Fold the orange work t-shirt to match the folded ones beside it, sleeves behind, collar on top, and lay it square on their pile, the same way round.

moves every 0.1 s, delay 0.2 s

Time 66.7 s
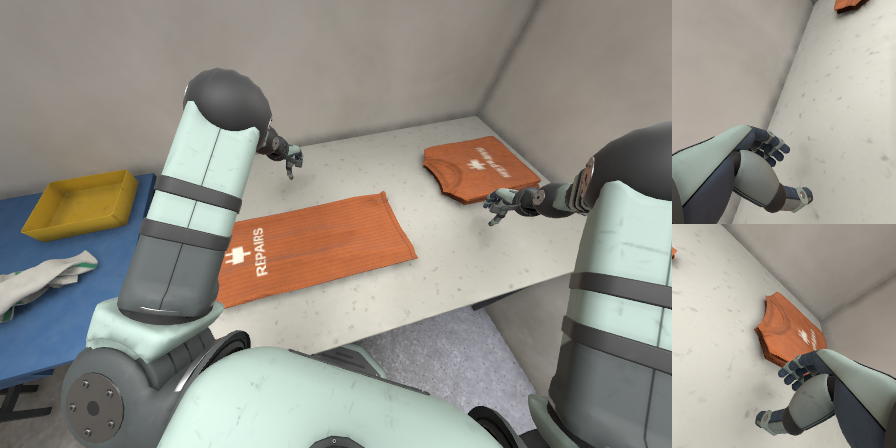C556 R607628343500600500520500598048t512509605i518570605m503570605r489570602e567535283 L466629387500600500468500405048t512491604i518431605m503431605r489429602e467537311 E515556

R473497491500489500500 L499499491500505500500
R472497490500488500500i500501500m500501500r500501500 L499499490500506500500
R470497490500487500500 L499499490500506500500
R469497489500487500500 L499499489500506500500
R468498489500487501500 L499499489500507499500
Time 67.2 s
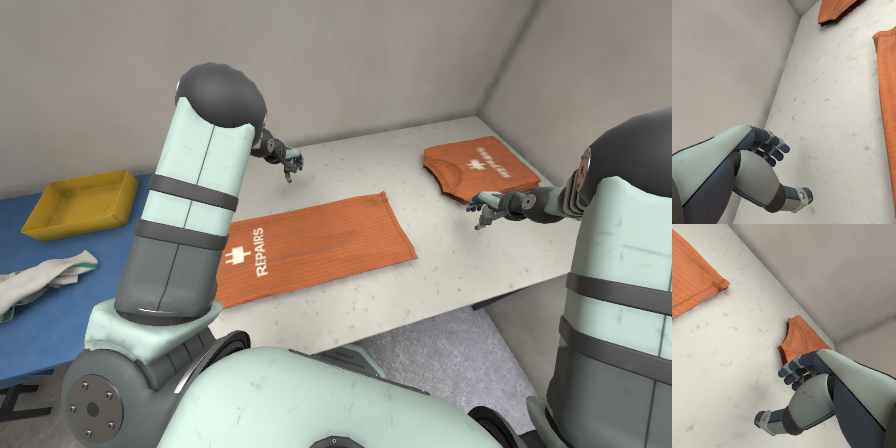C556 R594627339501600500499500600049t513509605i518570605m503570605r489570602e562531282 L466629383500600500459500409049t512491604i518430605m503430605r489430602e467535311 E515556

R468497489500486501500 L499500489500507499500t500501500
R466497489500485500500 L499500489500507500500
R465497488500485500500e494492495 L500500489500507500500
R464498488500485500500e495492494 L499500488500507500500
R464497488500485501500t500499500e497492493 L499500488500508500500i500499500m500499500r500499500
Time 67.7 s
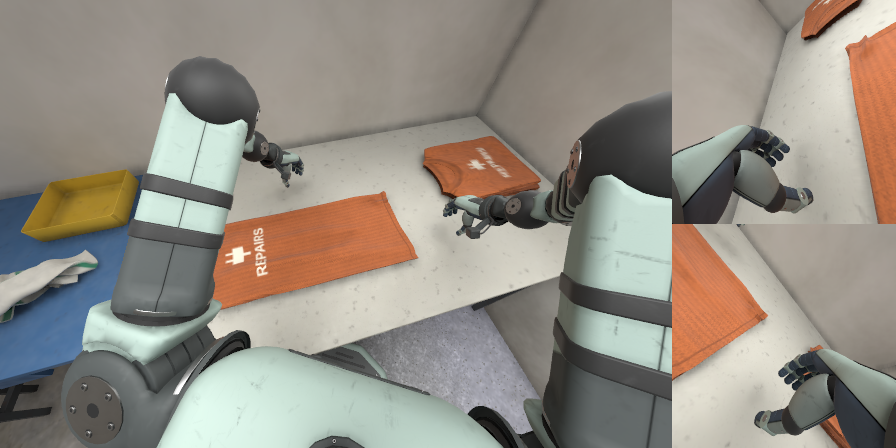C556 R577626334501600501475500597049t513509605i518570605m503571605r489571602e556527280 L465629378500600500448500414049t512492604i518430605m503430605r489429602e465534310 E515556

R463498487499484500500e500492492 L500501487500508500500
R462498487499484500500e499492493 L500501488500508500500
R462498487500484500500e496494495 L499501488500508500500
R462498487500484501500i500501500m500501500r500501500e498495496 L499501487499508500500
R461499487500484501500e499496496 L499502487500508500500
